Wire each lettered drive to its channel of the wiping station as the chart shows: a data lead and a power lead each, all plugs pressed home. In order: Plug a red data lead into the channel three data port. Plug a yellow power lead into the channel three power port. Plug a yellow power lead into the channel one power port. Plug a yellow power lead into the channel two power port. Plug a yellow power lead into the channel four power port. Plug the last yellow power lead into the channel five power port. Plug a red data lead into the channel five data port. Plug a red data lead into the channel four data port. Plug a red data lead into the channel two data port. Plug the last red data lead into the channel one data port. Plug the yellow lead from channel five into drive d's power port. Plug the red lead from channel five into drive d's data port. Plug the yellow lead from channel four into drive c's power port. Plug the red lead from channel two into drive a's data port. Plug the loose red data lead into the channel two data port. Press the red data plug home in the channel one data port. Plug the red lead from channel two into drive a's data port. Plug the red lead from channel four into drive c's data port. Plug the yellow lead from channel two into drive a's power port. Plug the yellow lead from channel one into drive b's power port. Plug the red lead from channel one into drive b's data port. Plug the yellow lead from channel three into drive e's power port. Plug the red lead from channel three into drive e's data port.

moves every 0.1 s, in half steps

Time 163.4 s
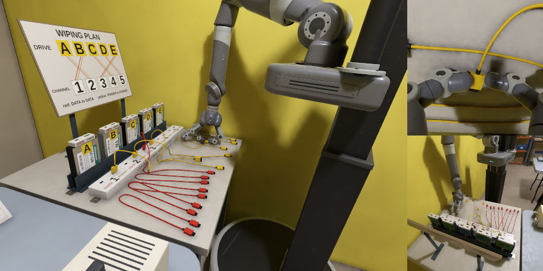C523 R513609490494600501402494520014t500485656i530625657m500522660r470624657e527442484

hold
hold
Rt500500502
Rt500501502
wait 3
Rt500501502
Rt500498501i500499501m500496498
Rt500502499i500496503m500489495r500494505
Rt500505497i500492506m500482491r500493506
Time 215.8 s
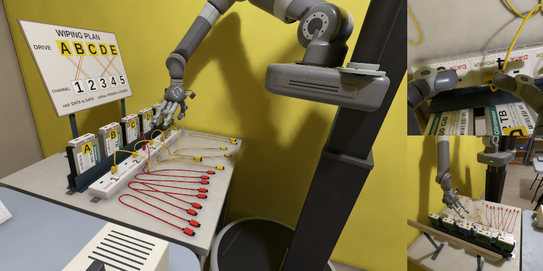C523 R474583490500600498448498415043t500466658i530624657m500533660r470625657e532435484

R609520522500552506500
R611520519502550506500
R611522519503550507500t500499500
R611522521503550507500
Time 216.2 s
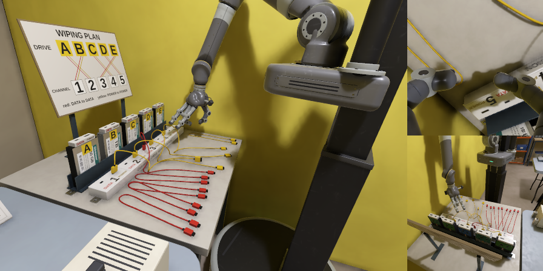C523 R499588495493600501419495442046t500465658i530624657m500534660r470625657e539427484

R609520522504550505500
R609520520504552505500
R608520518507550506500
R609520520508550503500
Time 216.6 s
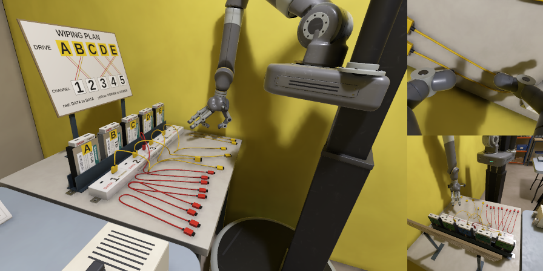C523 R523592499490599508403492478046t500465658i530624657m500534660r470625657e537425481

R607520521508550503500
R602520520508548503500
R595518517507544502500
R569514512504532500500
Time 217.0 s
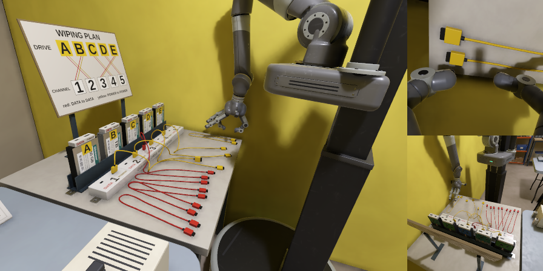C523 R543596503492598515401490511046t500465658i530624657m500534660r470625657e536430484

R542510507504520499500
R519504505502510499500
hold
hold
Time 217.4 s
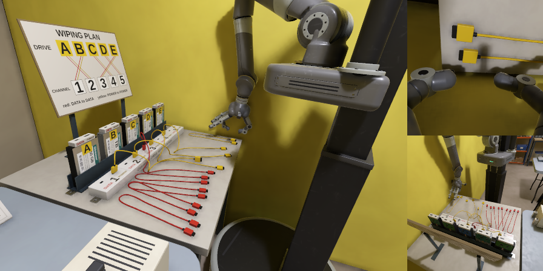C523 R549597504493598517403490520046t500465658i530624657m500534660r470625657e537432486

R499500498
hold
hold
R503516501
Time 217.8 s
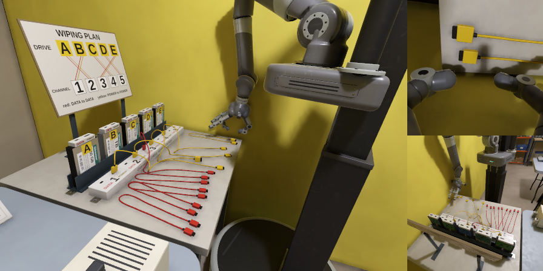C523 R549597504493598517403490520046t500465658i530624657m500534660r470625657e537432486

R503532503500502500500
R504542505
R504544505
R501538502
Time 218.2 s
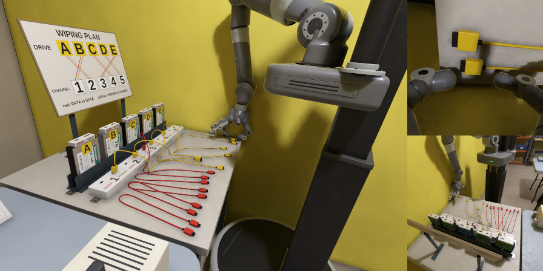C523 R550607505493598517403490521046t500465658i530624657m500534660r470625657e535441489

R500526500
R500514500502502499500
R500508500
R500504500500500500500
